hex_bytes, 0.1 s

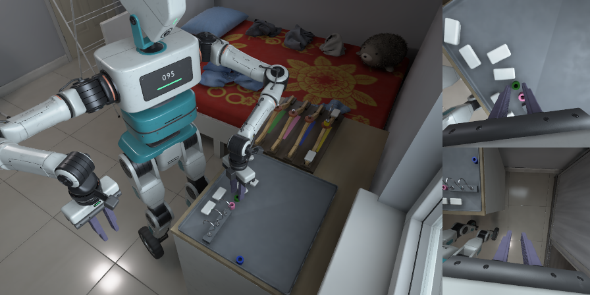R -322 743 430, 0 100 0, -62 0 -78, 26. L 47 947 705, 0 100 0, 60 -1 -80, 33. Base. Camera 1772, -1 70 71, 100 2 0

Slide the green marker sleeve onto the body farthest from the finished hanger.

800800800800800800CBC7FE7FF85A800800800BEB800800800
